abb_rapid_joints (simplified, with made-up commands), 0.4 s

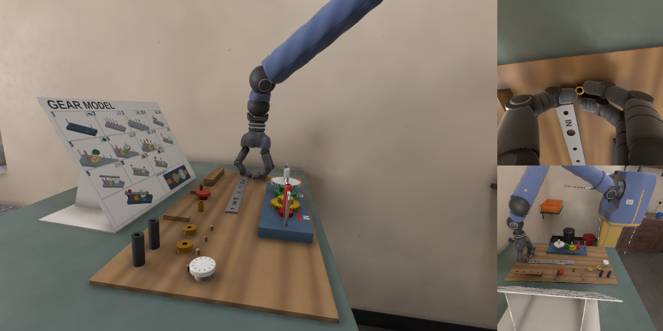R joints -30 118 -18 85 -40 28 -64, 547 -914 11, 1 0 -100, -97 26 -1, 4, tips 0 -16 158, 15 13 159, -15 9 159. Torso joints 603. Base. Camera 543 -32 272, 3 -97 -24, -100 -4 6
MoveAbsJ [-29.8,118.2,-18.2,84.8,-40.1,27.6,-63.7], v10, fine, tool0;
g_MoveTo 4.4;
Set_thumb [0.0,-15.6,157.9];
Set_index [15.2,13.3,159.5];
Set_middle [-15.2,9.3,158.7];
Set_torso [602.7];
Set_base [0.0,0.0,0.0];

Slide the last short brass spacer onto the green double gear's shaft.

MoveAbsJ [-27.4,119.1,-19.5,85.7,-40.8,28.2,-63.7], v50, fine, tool0;
g_MoveTo 0.7;
Set_thumb [0.0,-13.5,157.3];
Set_index [15.2,10.9,158.6];
Set_middle [-15.2,9.5,158.6];
Set_base [0.0,-0.1,0.0];
